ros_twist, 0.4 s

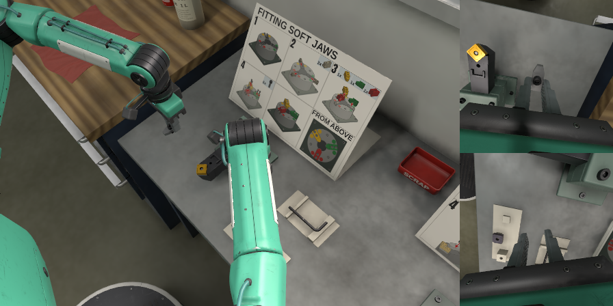R 632 39 111, -1 0 -100, 81 59 -1, 28. L 536 283 156, -1 0 -100, -25 97 1, 17. Base. Camera 485 -362 944, 14 52 -84, 88 -46 -13

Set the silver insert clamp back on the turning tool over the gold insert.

right_twist: {linear: {x: 0.131, y: -0.186, z: -0.027}, angular: {x: 0.00, y: -0.02, z: -0.64}}
right_gripper: {position: 0.028}
left_twist: {linear: {x: 0.089, y: -0.202, z: -0.021}, angular: {x: 0.00, y: 0.00, z: 0.00}}
left_gripper: {position: 0.000}
cmd_vel: {linear: {x: 0.000, y: 0.000}, angular: {z: 0.000}}
